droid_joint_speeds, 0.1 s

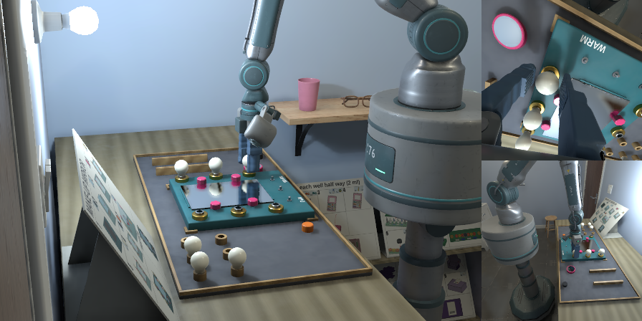R joints 21 47 122 1 11 -26, 439 -154 63, 0 0 -100, -8 100 0, 45. Torso joints 356. Base. Camera 948 1399 663, -28 -90 -34, -96 29 1

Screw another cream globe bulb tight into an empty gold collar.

[0.07, -0.01, 0.08, 0.02, -0.07, -1.94, 0.50, 0.000, 0.000, 0.000, 0.00]
